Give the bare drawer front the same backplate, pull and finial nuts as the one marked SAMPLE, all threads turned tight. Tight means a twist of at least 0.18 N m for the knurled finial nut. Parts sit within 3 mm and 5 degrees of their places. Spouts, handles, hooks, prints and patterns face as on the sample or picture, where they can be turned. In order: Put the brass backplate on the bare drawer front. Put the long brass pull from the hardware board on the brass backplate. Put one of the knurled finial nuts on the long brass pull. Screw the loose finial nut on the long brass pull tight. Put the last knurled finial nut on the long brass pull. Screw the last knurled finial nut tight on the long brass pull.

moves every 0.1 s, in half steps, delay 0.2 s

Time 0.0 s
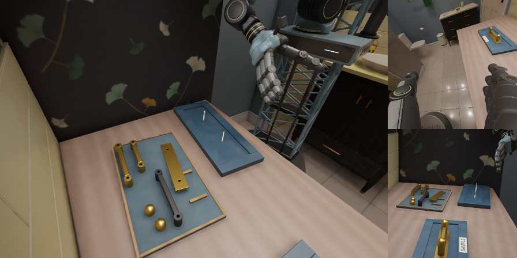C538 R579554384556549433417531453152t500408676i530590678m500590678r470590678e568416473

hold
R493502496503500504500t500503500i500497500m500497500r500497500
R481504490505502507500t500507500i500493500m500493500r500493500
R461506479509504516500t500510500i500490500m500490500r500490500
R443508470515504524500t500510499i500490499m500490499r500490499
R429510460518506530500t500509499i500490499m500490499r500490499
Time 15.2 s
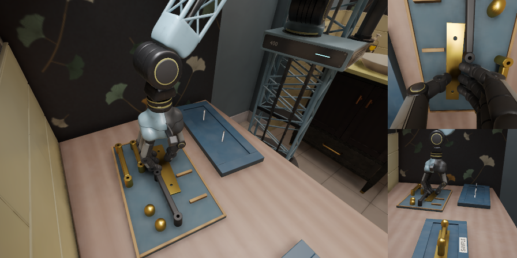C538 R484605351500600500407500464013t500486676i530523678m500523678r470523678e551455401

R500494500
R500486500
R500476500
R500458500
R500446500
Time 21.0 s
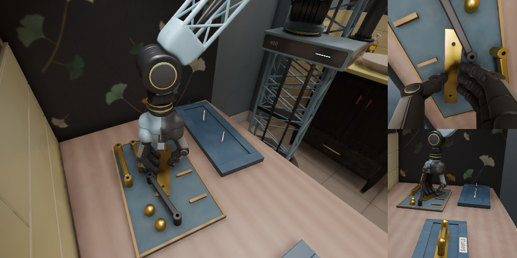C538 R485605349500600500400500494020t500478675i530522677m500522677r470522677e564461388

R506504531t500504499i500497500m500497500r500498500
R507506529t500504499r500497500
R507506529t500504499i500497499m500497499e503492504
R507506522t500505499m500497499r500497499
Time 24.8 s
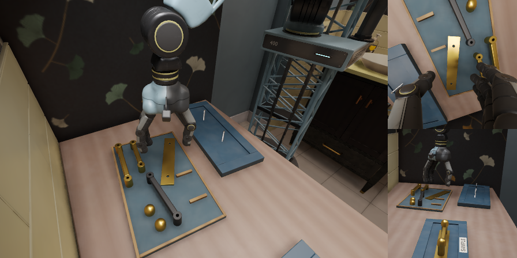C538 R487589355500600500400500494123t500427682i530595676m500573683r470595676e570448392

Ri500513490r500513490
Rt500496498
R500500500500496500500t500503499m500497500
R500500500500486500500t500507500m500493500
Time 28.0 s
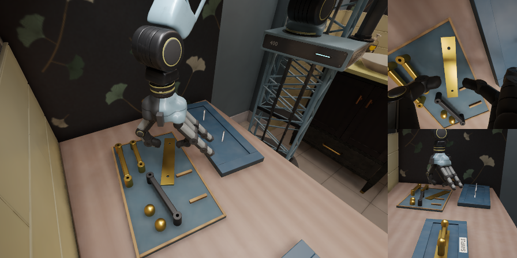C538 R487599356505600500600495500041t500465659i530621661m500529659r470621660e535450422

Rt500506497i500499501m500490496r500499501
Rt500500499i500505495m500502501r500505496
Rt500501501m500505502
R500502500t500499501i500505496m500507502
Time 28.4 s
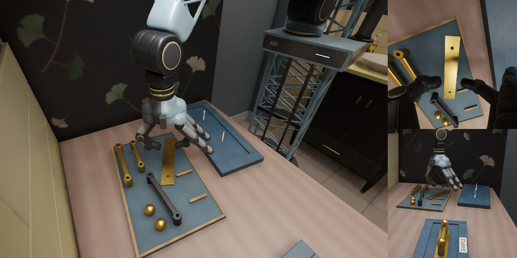C538 R487599356506600500600494506033t500467657i530619662m500524657r470619662e535451422

R498510504504500502500i500505496
R497518505508500502500
R498524504509500500500
R498526504r500502498
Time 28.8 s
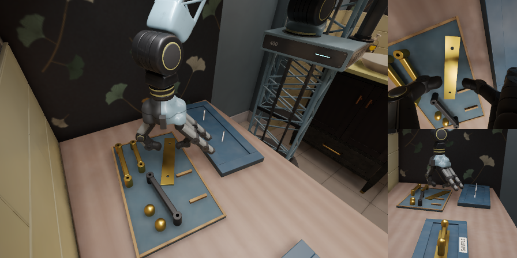C538 R487601356505600502600495506041t500467658i530623659m500531660r470623659e535452420

R500526504504500500500
R501522503502500501500
R501514498r500503497
hold
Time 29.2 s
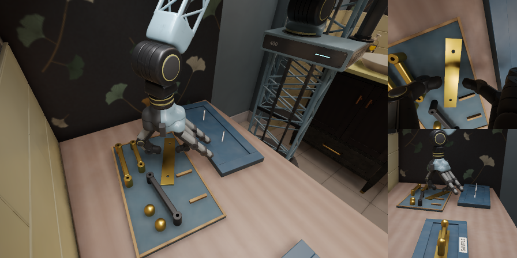C538 R487606357505600506600494506042t500466658i530623658m500531660r470622659e534456418

hold
R500498500
hold
R499504502
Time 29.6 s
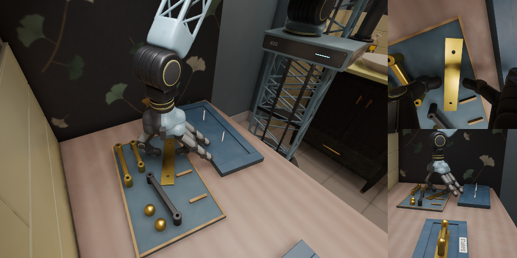C538 R487607357505600506600495506042t500466658i530623658m500531660r470622659e534457418

R500512500
R500518500
R501520498
R500516500
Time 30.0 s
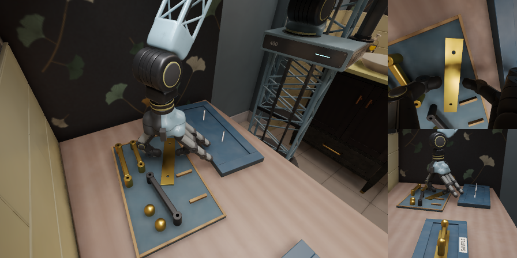C538 R487609357505600506600495506042t500466658i530623658m500531660r470622659e534458417

hold
Ri500502498
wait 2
R502502501t500504501i500501499m500497500r500502498
Rt500505501m500495500
hold
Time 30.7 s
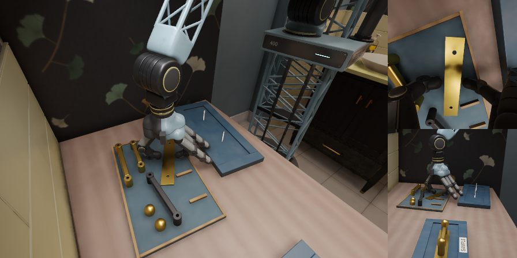C538 R487611357505600506600495506040t500467657i530624657m500531660r470622659e533459417

Rt500504500m500495500r500503497
Rt500503500m500495500
Rt500503500m500500501
Rt500503500m500501500
Rt500502499i500500499m500495498
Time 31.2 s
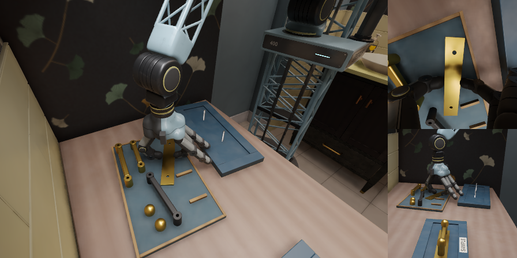C538 R487610357505600505600495506030t500471658i530624658m500525660r470621661e533459417

Ri500499501r500502498
R502502501i500498502m500494498r500501499
Rt500502499
R500500500i500498502r500502499
hold
R500498500
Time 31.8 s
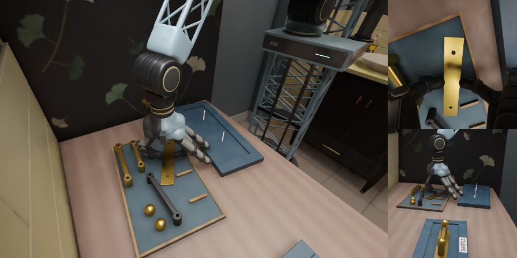C538 R487610357505600506600494506029t500472658i530623659m500524660r470619662e533459417

Rr500499501
R500498500t500503499i500497502m500494498r500497502
R500496500
Rt500504498i500497502m500492497
R500492500t500505498i500493505m500491497r500498502
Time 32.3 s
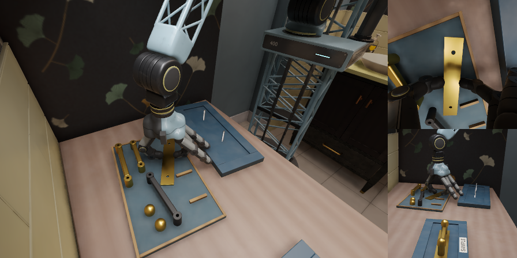C538 R487610357505600506600495506029t500472658i530622659m500524660r470618663e533459417

R500484500
R500468500t500507497m500490495r500497502
R500450500t500508497i500496503m500489495r500499500
R500440500m500488494r500499500
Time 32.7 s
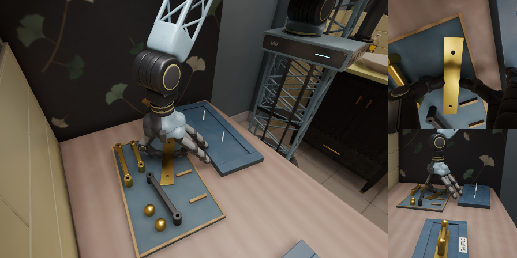C538 R487608357505600506600495506028t500472658i530616664m500523661r470616664e534457418

R499446502t500509497i500497502m500487494r500498502
R499466502
R500484500t500510496i500498502m500485493r500496502
Rt500510495i500498502m500485492r500499500
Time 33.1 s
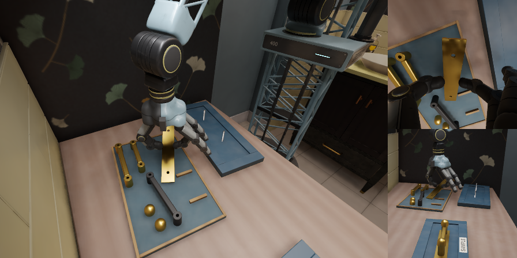C538 R487598357505600505600495506028t500472659i530613666m500523661r470614666e536451420

Rt500511494i500497502m500483491r500499500
Rr500498501
hold
R503502504500504500500t500512493i500498501m500481490r500497502
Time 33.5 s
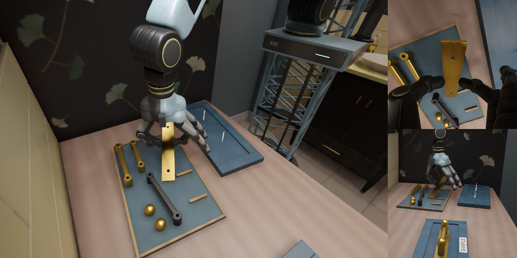C538 R487597357505600505600495506028t500472659i530609669m500523661r470610668e537450420

R505508507500508500500
R506510510501508498500t500513493i500498501m500480489r500498502
R506512510499508497500
R506512510499510497500t500514492i500498502m500478488r500497502
R507512513500510500500
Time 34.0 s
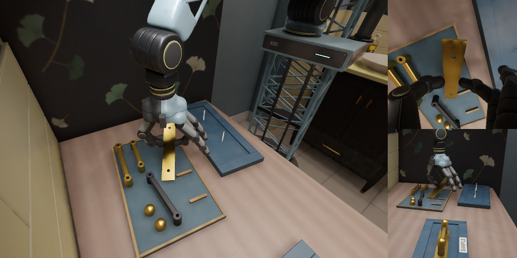C538 R488599358506600506600494501028t500472659i530607669m500523661r470608670e536451421

R506510510500510500500t500515492i500497502m500477488
R506510510501508498500t500516492m500476487r500498501
R505512512501508498500
R506512510501510498500t500517491i500498501m500475486r500497501
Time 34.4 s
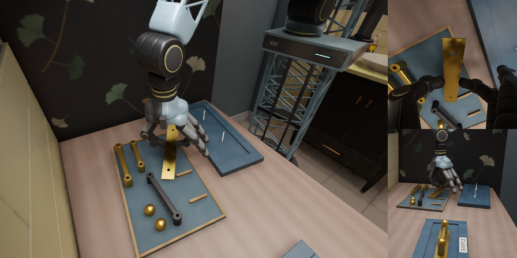C538 R489601360507600504600494494028t500472659i530605672m500523661r470605671e536451421

R507514508
R504514505500506500500t500518490i500498501m500474485r500498501
R501516503
R500514500t500519489i500497501m500472483r500498501
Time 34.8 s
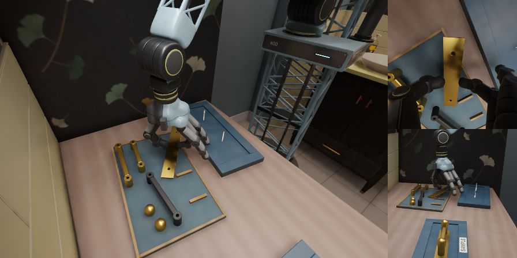C538 R490604362508600505599493489028t500472659i530603672m500523661r470602672e535452421

R500516500t500513495i500497501m500485493r500497501
R500516500t500510497i500497501m500489497r500497502
Rt500494505i500524484m500507509r500525483
R502508501500500500500t500497504m500503507
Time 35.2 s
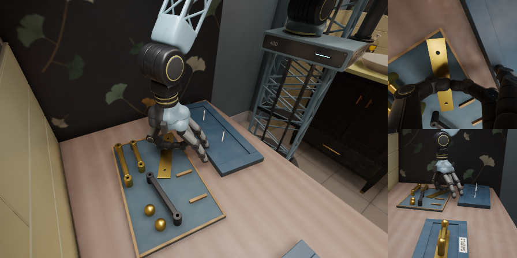C538 R490607362508600505599492488000t500486654i530601673m500504652r470599674e534454420

Rt500501503m500502506
Rt500505501m500499502
R500500500500500500500t500503500m500502500
R497496501t500498500m500507500
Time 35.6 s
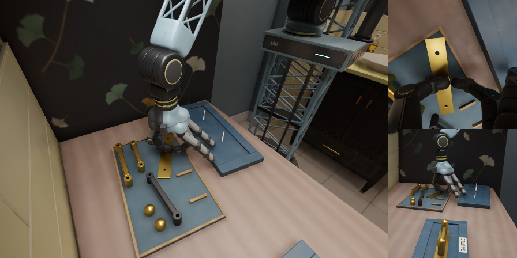C538 R491609362509600505599492488000t500484658i530624658m500508660r470624658e534455420

R496490503500498500500t500493500m500510500
R494486503499494502500t500490500m500512500
R491492504499492502500t500489500m500512500
R487498502499490502500t500488500m500512500
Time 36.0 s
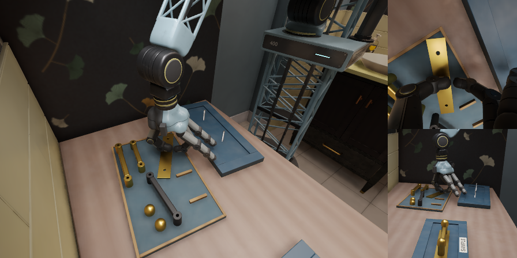C538 R490607362509600505599492489009t500482658i530624657m500515660r470625657e534454421

R486500504499490502500t500488502m500511500
R488500505499490502500
R488500505499490502500t500496501
R489502503497490501500t500499499
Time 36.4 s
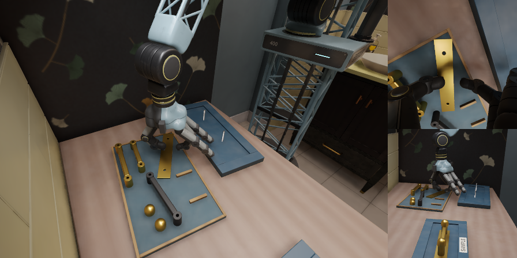C538 R488607363507600505600493496037t500469659i530624657m500529660r470625657e533454422

R489502503496492503500
R491504504499494502500
R495506502
R498508499
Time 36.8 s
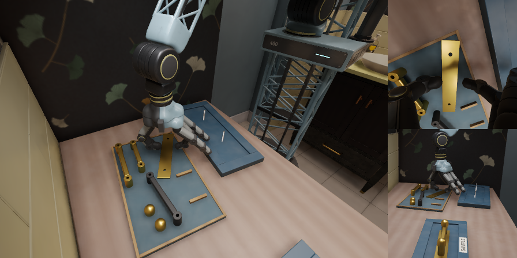C538 R485607364505600503600494502041t500467658i530624657m500531660r470625657e532454423

R500508500
R500510500
R500516500
R500514500
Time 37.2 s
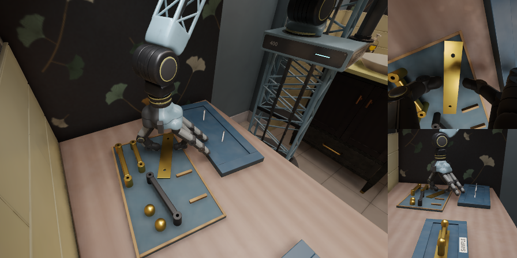C538 R485609364505600504600494503041t500467658i530624657m500531660r470625657e531456423

hold
Ri500502498
Rt500499501
hold
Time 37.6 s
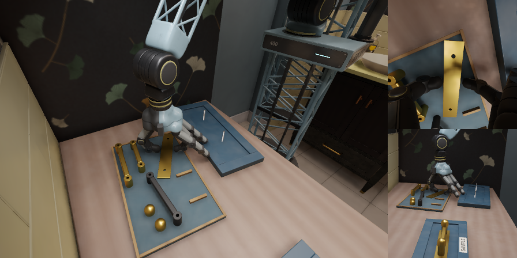C538 R485610364505600504600495503041t500467657i530625656m500531660r470625657e531457422

Rt500502501i500499500m500498500
Rt500505500m500495500
hold
Rt500504500m500495500
Rt500499500m500495500
Rt500498500m500495500
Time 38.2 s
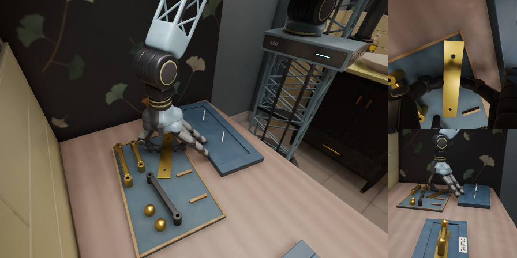C538 R485610364506600504600494503032t500471658i530623659m500526660r470625657e531457422

Rt500502499i500501499m500496498r500499501
Ri500501500r500496503
Rt500505499i500499500m500496498r500495505
Ri500498501r500495504
Ri500495504r500496503
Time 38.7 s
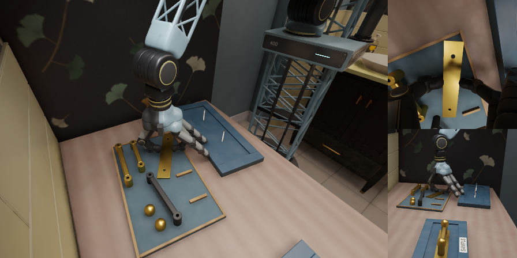C538 R485610364506600504600494503031t500470657i530623658m500524659r470622659e531457422

Rt500503499i500496504
Rr500499501
Ri500495504
Ri500497503
